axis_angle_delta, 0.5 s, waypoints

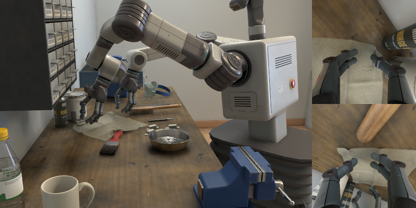R 581 234 49, 16 29 -94, -99 0 -16, 30, tips 0 -24 146, 12 24 147, -12 22 146. L 582 434 51, 20 42 -88, 97 1 23, 30, tips 0 24 145, 12 -22 147, -12 -25 147. Camera -420 1184 453, 62 -74 -27, -77 -64 1

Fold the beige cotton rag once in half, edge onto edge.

right position: -6.3 0.1 -0.3; rotation: 0.15 0.99 0.00 6.5; thumb: 0.0 0.0 0.0; index: 0.0 0.0 0.0; middle: 0.0 0.0 0.0
left position: -6.3 0.2 -0.3; rotation: -0.07 1.00 -0.07 10.0; gripper: 3.0; thumb: 0.0 0.0 0.0; index: 0.0 0.0 0.0; middle: 0.0 0.1 0.0
